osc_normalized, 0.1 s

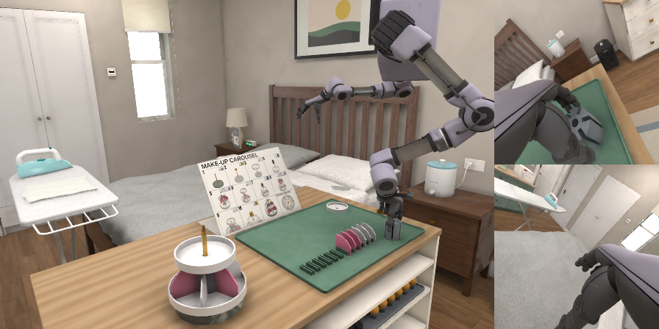R 439 -412 345, 19 2 -98, 98 -7 19, 96, tips 15 -12 123, 26 105 124, 5 106 125, -16 106 122, -40 102 103. L -4 178 62, 0 0 -100, 25 97 0, 71, tips 15 -4 124, 24 -90 126, 5 -89 125, -11 -40 66, -27 -37 59. Base. Camera 28 1397 603, 38 -89 -26, -92 -39 -4

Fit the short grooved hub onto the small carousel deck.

[0.000, 0.000, 0.000, 0.000, 0.000, 0.000, -1.00, 0.000, 0.000, 0.000, 0.000, 0.000, 0.000, 0.000, 0.000, 0.000, 0.000, 0.000, 0.000, 0.000, 0.000, 0.000, 0.000, 0.000, 0.000, 0.000, 0.000, 0.000, -0.08, 0.000, -0.022, 0.000, -0.001, 0.021, 0.000, 0.000, 0.023, 0.000, 0.000, 0.000, 0.000, 0.000, 0.000, 0.000, 0.000, 0.000, 0.000]
